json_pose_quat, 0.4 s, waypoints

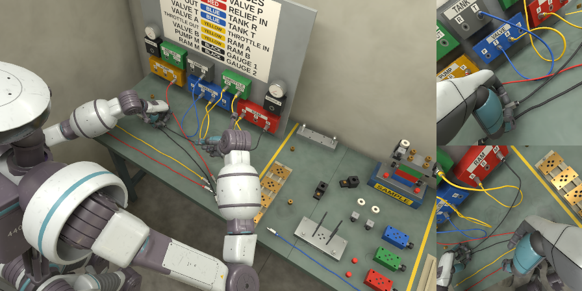R 579 -162 968, -15 90 -41, 39 -33 -86, 16, tips 22 33 153, 23 83 155, 9 54 93. L 672 142 812, 3 -1 -100, -99 15 -3, 3, tips 24 -39 133, 27 -71 135, 8 -55 87. Base. Camera -68 -651 2067, 50 32 -80, 56 -83 2
{"right": {"position": [0.579, -0.162, 0.968], "rotation": [0.539, -0.815, -0.208, -0.048], "gripper": 0.016, "thumb": [0.022, 0.033, 0.153], "index": [0.023, 0.083, 0.155], "middle": [0.009, 0.054, 0.093]}, "left": {"position": [0.672, 0.142, 0.812], "rotation": [0.008, -0.650, 0.759, -0.016], "gripper": 0.003, "thumb": [0.024, -0.039, 0.133], "index": [0.027, -0.071, 0.135], "middle": [0.008, -0.055, 0.087]}, "base": [0.000, 0.000, 0.000]}

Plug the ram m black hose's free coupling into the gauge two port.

{"right": {"rotation": [0.542, -0.813, -0.206, -0.052], "gripper": 0.017}, "left": {"position": [0.631, 0.139, 0.843], "gripper": 0.000, "thumb": [0.025, -0.046, 0.131], "index": [0.028, -0.065, 0.133], "middle": [0.008, -0.055, 0.085]}}
